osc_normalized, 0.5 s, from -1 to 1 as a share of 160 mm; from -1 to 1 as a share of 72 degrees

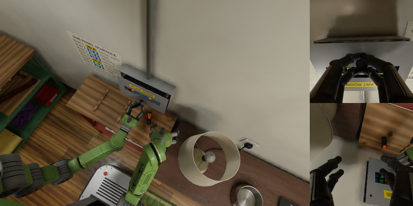R 518 -199 1114, 57 0 -82, -23 96 -16, 91, tips 18 -53 147, 18 53 147, -18 54 147, -18 -53 147. L 619 4 1035, 100 -1 7, 1 100 6, 0, tips 20 3 144, 18 -6 145, -18 -4 143, -18 6 144. Base. Camera 296 -211 1972, 36 14 -92, 45 -89 4

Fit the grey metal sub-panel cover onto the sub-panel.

[0.000, 0.000, 0.000, 0.000, 0.000, 0.000, -0.44, 0.000, 0.000, 0.000, 0.000, 0.000, 0.000, 0.000, 0.000, 0.000, 0.000, 0.000, 0.000, 0.052, -0.022, 0.005, 0.002, 0.009, -0.004, 1.00, 0.000, 0.000, 0.000, 0.000, 0.000, 0.000, 0.000, 0.000, 0.000, 0.000, 0.000, 0.000, 0.000, 0.000, 0.000]
